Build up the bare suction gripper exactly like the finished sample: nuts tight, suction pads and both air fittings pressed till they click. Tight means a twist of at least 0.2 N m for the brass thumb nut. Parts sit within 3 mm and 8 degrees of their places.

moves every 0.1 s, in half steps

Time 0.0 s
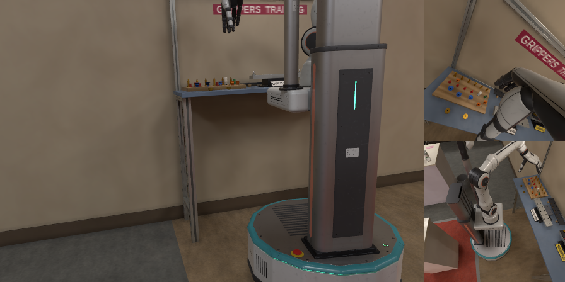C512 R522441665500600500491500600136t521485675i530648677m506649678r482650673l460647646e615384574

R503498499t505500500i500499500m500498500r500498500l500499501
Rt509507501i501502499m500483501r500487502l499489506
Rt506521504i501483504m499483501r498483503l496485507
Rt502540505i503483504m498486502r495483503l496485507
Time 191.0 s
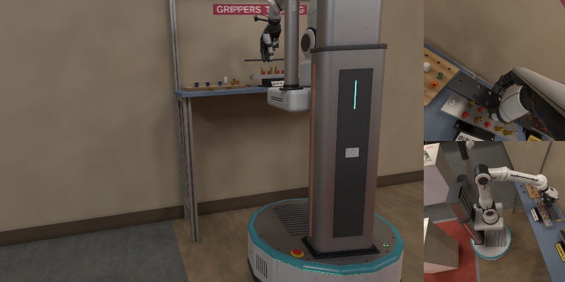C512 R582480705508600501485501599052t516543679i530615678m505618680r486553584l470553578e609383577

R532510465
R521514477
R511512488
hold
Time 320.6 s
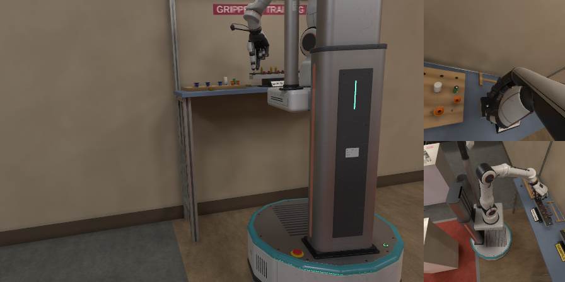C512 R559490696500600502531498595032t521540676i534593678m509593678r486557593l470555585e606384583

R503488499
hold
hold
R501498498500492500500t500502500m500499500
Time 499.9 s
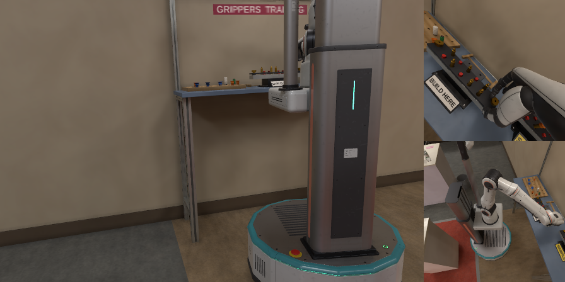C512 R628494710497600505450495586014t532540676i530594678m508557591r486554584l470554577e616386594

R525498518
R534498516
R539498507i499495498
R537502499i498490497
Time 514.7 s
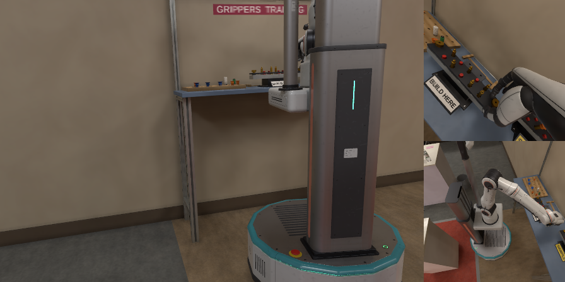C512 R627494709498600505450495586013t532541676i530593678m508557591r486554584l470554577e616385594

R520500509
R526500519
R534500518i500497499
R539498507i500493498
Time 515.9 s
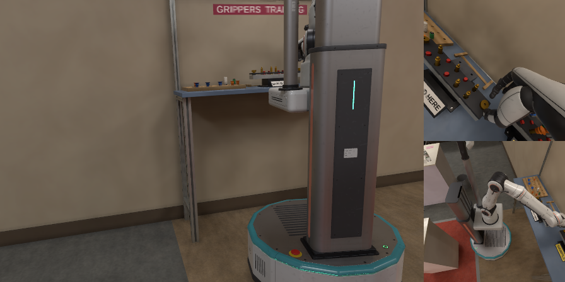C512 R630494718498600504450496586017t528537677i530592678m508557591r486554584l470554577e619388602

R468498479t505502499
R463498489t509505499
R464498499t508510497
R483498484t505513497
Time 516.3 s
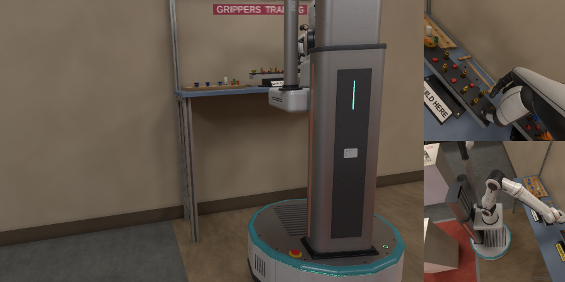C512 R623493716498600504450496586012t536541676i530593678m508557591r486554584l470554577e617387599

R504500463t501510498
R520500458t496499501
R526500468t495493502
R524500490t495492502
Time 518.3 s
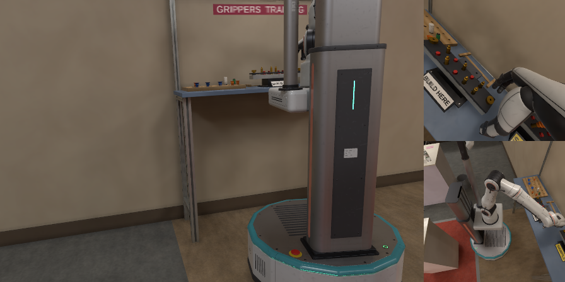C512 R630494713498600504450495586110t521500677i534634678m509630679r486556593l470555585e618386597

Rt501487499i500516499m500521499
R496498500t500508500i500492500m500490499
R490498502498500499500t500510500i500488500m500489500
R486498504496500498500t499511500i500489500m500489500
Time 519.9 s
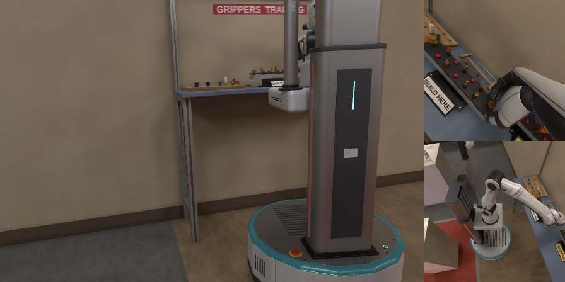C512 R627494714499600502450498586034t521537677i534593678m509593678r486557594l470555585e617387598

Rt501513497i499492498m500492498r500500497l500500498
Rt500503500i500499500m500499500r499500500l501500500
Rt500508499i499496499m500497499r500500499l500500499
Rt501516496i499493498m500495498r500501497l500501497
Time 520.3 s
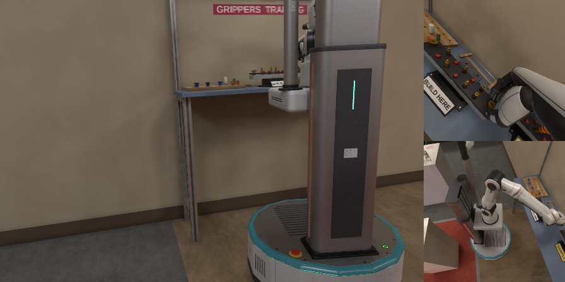C512 R627494714499600502450498586025t522543676i533589677m509589677r486557593l470555584e617387598

Rt499499501i500502501m500502501r500500501l500500501
Ri501504501
Rt499496502i501507502l500500502
Rt500498500i500502500
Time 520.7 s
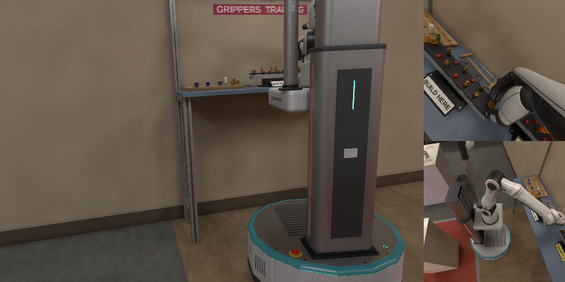C512 R627494714499600502450498586030t521541677i534592678m509592678r486557594l469556584e617387598

Rl501500500
R501500498t500500499
R501502498t500501500
R501504498
R499504497
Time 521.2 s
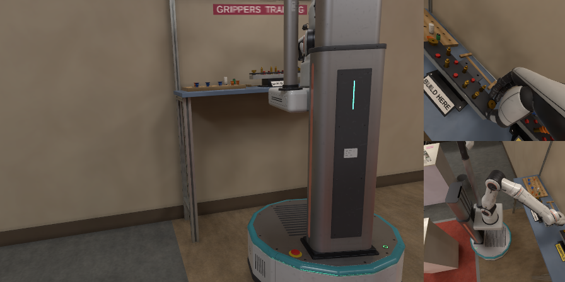C512 R627494714499600502450498587029t521541677i533591678m509592678r486557594l470556585e617387598

R501498498
hold
hold
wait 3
R500498496t501503500i500498500m500497500
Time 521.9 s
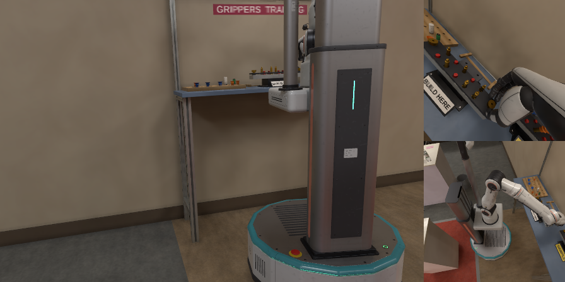C512 R627494714499600502450498586029t521542677i533591678m509592678r486557594l470556585e617387598

R501496494t500505500i500496500m500495500
Rt500505500i500496500m500494500
Rt500505500i500495500m500494500
Rt500500499i500495500m500494500
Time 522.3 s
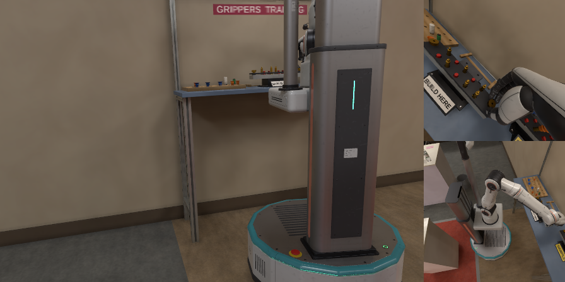C512 R627494713499600502450498586019t521545677i533586678m509586679r486557594l470556585e617386598

R500498500500502500500i500495500m500499499
R499500497500516500500t500503499i500499500m500498499
R499500497500530500500t502518496i499495498m500493497r500500498l500500498
R499498497500536500500t503531490i498489495m499487494r500500496l500500496
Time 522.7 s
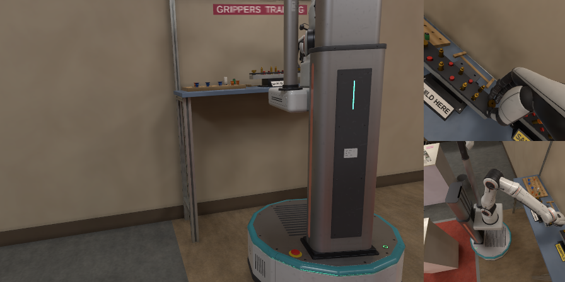C512 R627494713499600502463498593017t520546676i534584678m509584678r486557593l470556584e616386595

R499498497500538500500t506541484i497482493m499481491r500500496l501500496
R498498499501540498500r500500496l501501496
R500498500501540498500r500500496l501501496
R500498500501536498500r500501496
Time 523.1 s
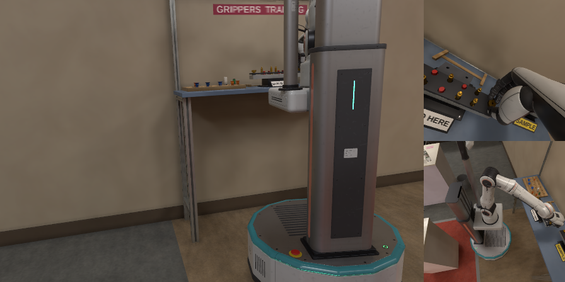C512 R627494713499600502491498600014t519548676i534583677m509584678r486557587l470557578e613385590

R500498500501534498500r500501496l500501497
R500498500501532498500t508538484r500501496l500501497
R500498500501532498500
R500498500500532500500t509538484r500501496l500501497
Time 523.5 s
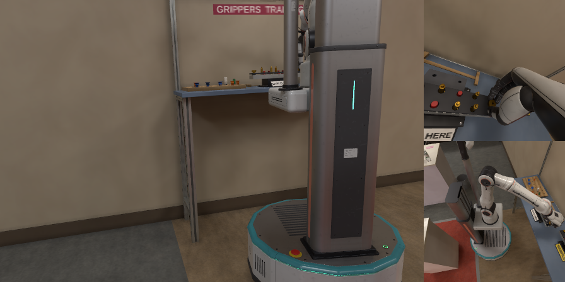C512 R627494713500600502516498599014t518549676i534582677m509584678r486558583l470558575e611384587

R502498501498530499500
R502498501498530499500
R501498498501532498500t511538484m498480490r499502498l500501499
R501498498501536498500
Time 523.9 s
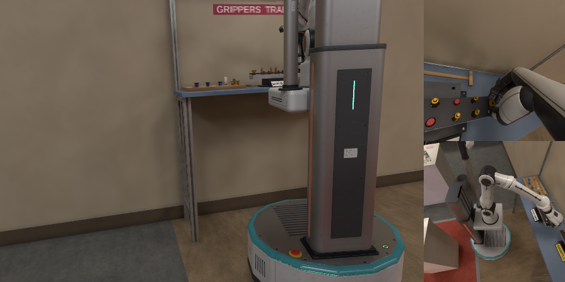C512 R627494713500600502538498593013t517549676i535583677m508584678r486559580l469559573e610384587

R503500499498540499500
R504500500498540499500t512533487i496486494m500482491r500502499l500500499
R504498502500528500500t512529489m501487494
Rt513533487i496484493m501487494
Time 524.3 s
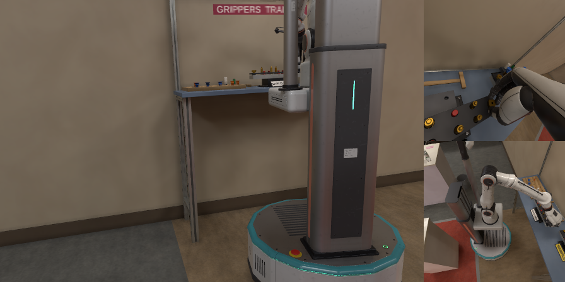C512 R627494713500600502558498581012t517549676i534584677m508581677r486561579l468559572e610384589

Rt513537485i496482493m500485493l501500500
Rt514538484i496481493
R500500500
hold
Ri495481492
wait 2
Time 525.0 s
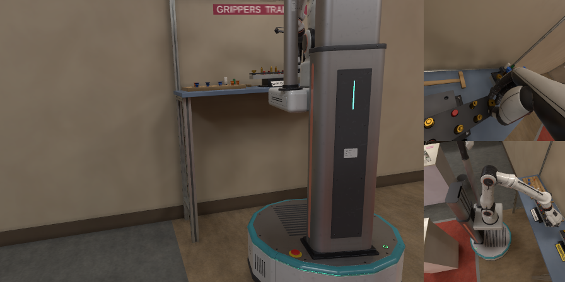C512 R627494713501600502558498581012t518549676i535584677m507581677r486561579l469560572e609384589

Rt508520494i497490497m500492497
Rt500501500i501500500m500499500
Rt500499500i500501500m500501500
Rt501499500i500502500m500502500
R501500498t501499500i500502500
Rt501499500i500503500m500503500
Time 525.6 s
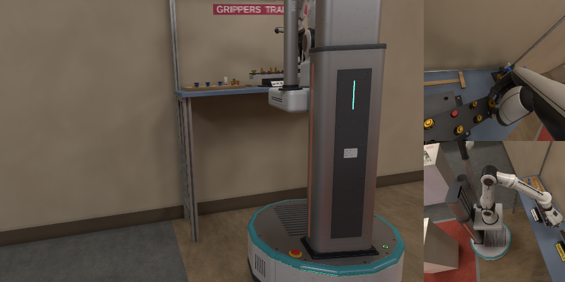C512 R628494713501600502558498581018t517546676i535586678m507583677r486561579l469560572e609384589

Rt503493500i500509500m500510500r500498505l501498505
Rt504492500i499508500m501511500
Rt504494500i499504500m501507500r500497510l501497508
Rt502499500i499500500m501502500r500499506l500499505
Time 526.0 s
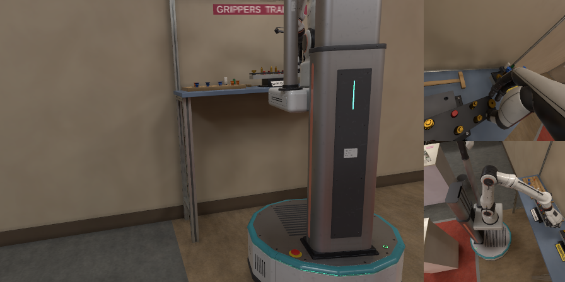C512 R627494713501600502558498581034t521539676i535594678m508594677r486558587l469556579e609384589

R500494500m501499500r500500505l500500504
R500486500m500500501r500500503l500500502
R500476500m500500501r500500503l501500502
R500470500l501500502
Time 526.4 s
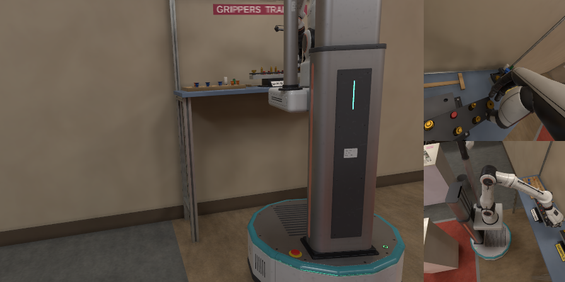C512 R627491713501600502558498581032t521540676i534593678m509594678r486558591l469556582e609384588

R500476500r500499502l501500502
R501488498r500499502l500499502
hold
hold
Rl501500500
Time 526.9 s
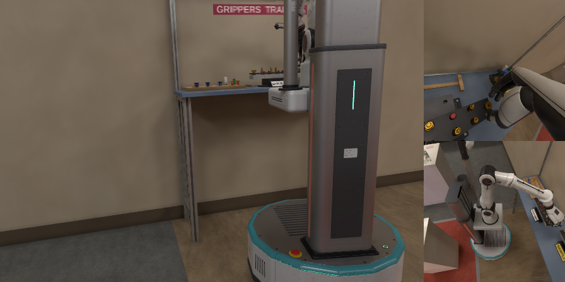C512 R627488713501600502558498581032t521540676i534593678m509593678r486557594l469555584e609384587

R501500498500496500500t500501500i499500500m500499499
R500500500500490500500t501506499i499497500m500496499r500500498l501500498
R500498500500482500500t500501500i499500500m500499500r499500500l501500500
R499498497500472500500t501507498i500497499m500496499r500500498l500500498
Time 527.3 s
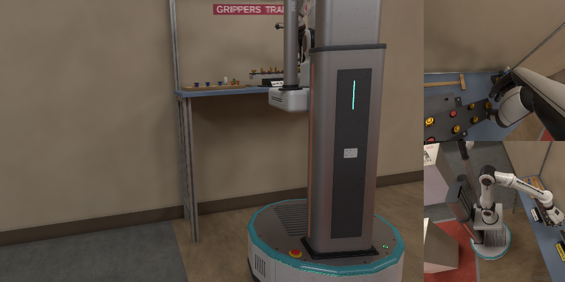C512 R627489713501600501552498585027t522543676i533591678m509591677r486557593l470556583e610384586

R499498497500468500500t500498501i500501501m500501501r500500501l500500501
R503498499502472501500i501500501r500500501l500500501
R503498499502478501500
R501500498502480501500
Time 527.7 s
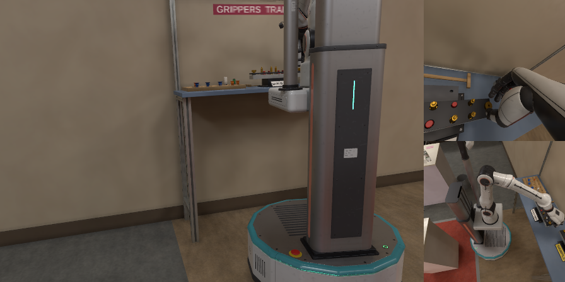C512 R627489713501600502533498594029t522542677i534592678m509592678r486557594l470555584e610384585

R500500500500480500500t500499500
R501498498500480500500
R501498498502478501500
R501500498502480501500
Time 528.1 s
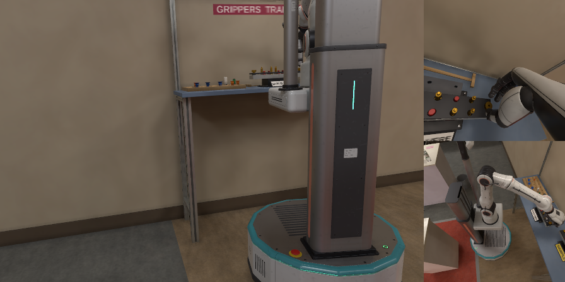C512 R627489713501600502517498598030t521541677i534592678m509592678r486557594l470556584e610384585

R501500498500480500500
R500500500499480502500
R501498498499480502500
R501500498500478500500
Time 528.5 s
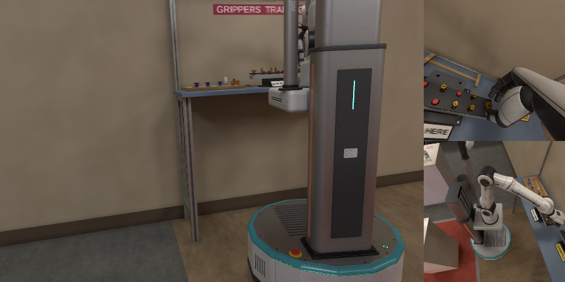C512 R627489713500600501502499600030t521541677i534592678m509592678r486557594l470556584e611384586

R501498498502478501500
R501500498501480503500
R501500498499480502500
R501500498500480500500
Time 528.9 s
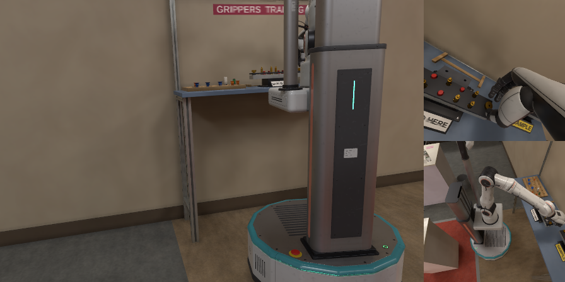C512 R627489713500600502486498599030t521541677i534592678m509592678r486557594l470556584e612384588

R500498500500480500500
R501500498500480500500
R501500498500480500500
R501500498499480502500
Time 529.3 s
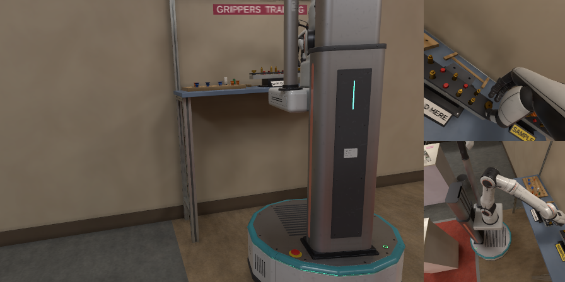C512 R627489713501600502471498596030t521541677i534592678m509592678r486557594l470556584e614385591

R500500500499476502500
R500500500500470500500
R499508497500472500500
R501522498499484502500
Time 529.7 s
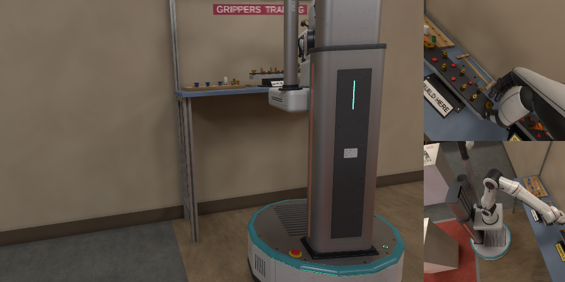C512 R627490713500600502452499588030t521541677i534592678m509592678r486557594l470556584e616386596

R501526498
hold
hold
hold
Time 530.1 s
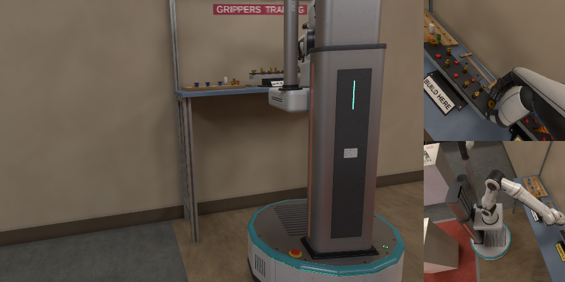C512 R627493713500600501450499587030t521541677i534592678m509592678r486557594l470556584e617387598

R500500496502500501500t500505500i500494500m500494500
R500502496
Rt500505500i499493500m500494500
Rt500504500i499493500m500494500
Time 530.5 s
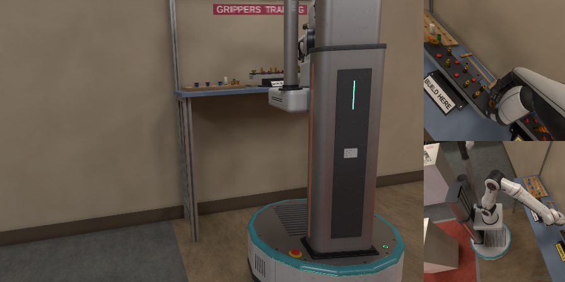C512 R627494713499600502450498586020t522545677i534586679m509586678r486557594l470556584e617386598

Rt500499500i500493500m500499500
R500500500500502500500t500506498i500496498m500496498
R501500498500516500500t502522493i498490496m500490495r500500497l500500497
R499500497500530500500t504536487i496485493m499484492r500500496l501500496
